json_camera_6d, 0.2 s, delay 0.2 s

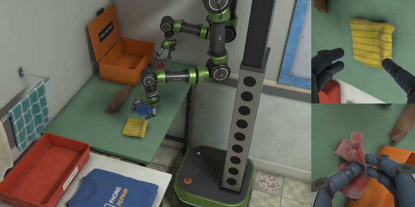R 33 -253 2391, -40 85 34, -82 -17 -55, 0, tips 0 -7 142, 12 9 145, -12 10 145. L -76 52 2054, -44 61 66, 83 55 4, 59, tips 0 38 145, 12 -37 147, -12 -38 147. Base. Camera 1401, 1 -80 -60
{"right": {"position": [0.033, -0.253, 2.391], "rotation": [0.408, 0.498, -0.765, -0.820, -0.168, -0.547], "gripper": 0.000, "thumb": [0.000, -0.007, 0.142], "index": [0.012, 0.009, 0.145], "middle": [-0.012, 0.010, 0.145]}, "left": {"position": [-0.076, 0.052, 2.054], "rotation": [0.340, -0.568, 0.749, 0.833, 0.551, 0.040], "gripper": 0.059, "thumb": [0.000, 0.038, 0.145], "index": [0.012, -0.037, 0.147], "middle": [-0.012, -0.038, 0.147]}, "base": [0.000, 0.000, 0.000]}

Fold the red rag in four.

{"right": {"position": [0.012, -0.257, 2.375], "rotation": [0.232, 0.337, -0.913, -0.856, -0.375, -0.356], "gripper": 0.000, "thumb": [0.000, 0.005, 0.136], "index": [0.012, -0.001, 0.140], "middle": [-0.012, -0.003, 0.140]}, "left": {"position": [-0.076, 0.052, 2.054], "rotation": [0.340, -0.569, 0.749, 0.833, 0.551, 0.040], "gripper": 0.059, "thumb": [0.000, 0.039, 0.145], "index": [0.012, -0.038, 0.147], "middle": [-0.012, -0.038, 0.147]}, "base": [0.000, 0.000, 0.000]}
